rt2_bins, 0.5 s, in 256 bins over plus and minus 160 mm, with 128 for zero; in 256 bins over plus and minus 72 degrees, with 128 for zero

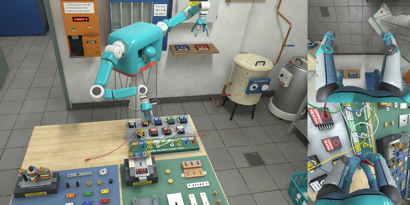R 416 -375 173, 47 -21 -86, -22 -97 12, 2, tips 0 -2 120, 13 0 121, 0 13 121, -6 0 122. L 327 425 534, 0 0 -100, 0 -100 0, 126, tips 0 73 123, 73 0 123, 0 -73 123, -73 0 123. Base. Camera 1131 -1393 1267, -45 66 -60, 81 59 4

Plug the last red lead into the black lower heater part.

0 130 166 68 90 127 160 255 128 128 128 128 128 128 128 128 128 128 128 128 128 128 128 128 128 128 0 128 128 128 128 128 128 128 128 128 128 128 128 128 128 128
